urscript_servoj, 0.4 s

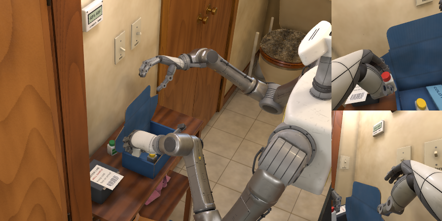R joints 24 30 -7 109 82 -45 -1, 676 -133 269, 19 83 -53, 70 26 66, 68, tips 12 9 134, 25 93 135, 7 93 135, -12 93 131. L joints 14 12 -32 122 -12 -74 58, 604 93 144, 37 -32 -87, -92 -22 -31, 26, tips 15 -29 134, 26 -72 135, 7 -72 136, -11 -66 131. Torso joints 784. Base. Camera -70 1306 1426, 33 -71 -62, -88 -46 5
servoj([0.4241, 0.5281, -0.1184, 1.9060, 1.4342, -0.7802, -0.0235]) # right
rq_move(88) # right
set_thumb([0.012, 0.009, 0.134]) # right
set_index([0.025, 0.093, 0.135]) # right
set_middle([0.007, 0.093, 0.135]) # right
set_ring([-0.012, 0.093, 0.131]) # right
servoj([0.2384, 0.2171, -0.5578, 2.1235, -0.2118, -1.2946, 1.0120]) # left
rq_move(190) # left
set_thumb([0.015, -0.029, 0.134]) # left
set_index([0.026, -0.072, 0.135]) # left
set_middle([0.007, -0.072, 0.136]) # left
set_ring([-0.011, -0.066, 0.131]) # left
set_torso([0.784])
set_base([0.000, 0.000, 0.0000])

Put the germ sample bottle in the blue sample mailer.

servoj([0.4227, 0.5223, -0.1135, 1.9082, 1.4292, -0.7861, -0.0232]) # right
servoj([0.4416, 0.1895, -0.8468, 1.9016, -0.3496, -1.4673, 1.3982]) # left
rq_move(226) # left
set_thumb([0.016, -0.041, 0.131]) # left
set_index([0.025, -0.065, 0.134]) # left
set_middle([0.007, -0.068, 0.134]) # left
set_base([0.000, 0.000, -0.0002])
